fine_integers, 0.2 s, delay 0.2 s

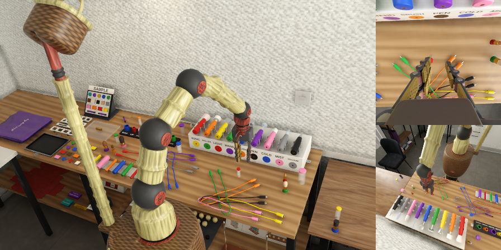R 608 -142 128, -1 -1 -100, 2 -100 1, 35. Base. Camera -702 -671 1319, 70 44 -57, 46 -88 -11
60825,-14240,12764,31349,321,-120,3451,0,0,0

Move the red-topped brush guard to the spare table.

61199,-11583,12840,31451,336,-71,3449,7,-8,1
